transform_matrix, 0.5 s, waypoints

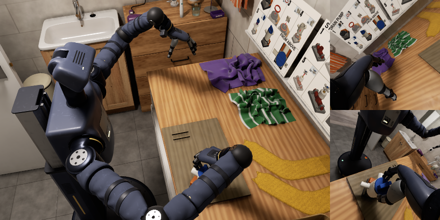R 477 -245 146, -1 2 -100, -58 82 2, 53, tips 15 12 124, 24 80 126, 6 80 126, -10 40 66, -21 39 59. L 490 301 289, 0 0 -100, -100 0 0, 96, tips 15 12 123, 21 -106 124, 4 -106 125, -13 -107 122, -28 -104 102. Camera 307 -770 1050, 5 69 -72, 99 -14 -6
right matrix: -0.816 -0.578 -0.015 0.477 -0.578 0.816 0.016 -0.245 0.003 0.021 -1.000 0.146; gripper: 0.053; thumb: 0.015 0.012 0.124; index: 0.024 0.080 0.126; middle: 0.006 0.080 0.126; ring: -0.010 0.040 0.066; little: -0.021 0.039 0.059
left matrix: 0.000 -1.000 -0.001 0.490 -1.000 0.000 -0.001 0.301 0.001 0.001 -1.000 0.289; gripper: 0.096; thumb: 0.015 0.012 0.123; index: 0.021 -0.106 0.124; middle: 0.004 -0.106 0.125; ring: -0.013 -0.107 0.122; little: -0.028 -0.104 0.102

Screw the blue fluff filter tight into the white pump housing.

right matrix: -0.935 0.354 0.001 0.478 0.354 0.935 0.009 -0.246 0.002 0.009 -1.000 0.140; gripper: 0.036; thumb: 0.018 0.043 0.118; index: 0.022 0.063 0.123; middle: 0.006 0.064 0.122; ring: -0.010 0.040 0.060; little: -0.020 0.040 0.054
left matrix: 0.000 -1.000 0.000 0.490 -1.000 0.000 0.001 0.300 -0.001 0.000 -1.000 0.289
